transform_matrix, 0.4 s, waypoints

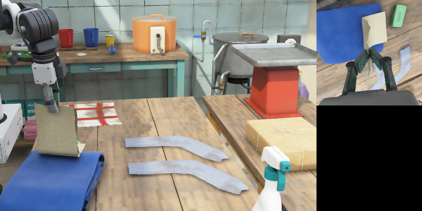R 370 -458 234, 4 24 -97, 18 95 24, 3. Base. Camera 512 -1582 625, 13 93 -33, 99 -14 0
matrix: -0.982 0.184 0.044 0.370 0.189 0.953 0.237 -0.458 0.002 0.241 -0.970 0.234; gripper: 0.003
base: 0.000 0.000 0.000

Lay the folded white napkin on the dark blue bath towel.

matrix: -0.982 0.178 0.064 0.349 0.189 0.916 0.354 -0.564 0.005 0.360 -0.933 0.127; gripper: 0.000
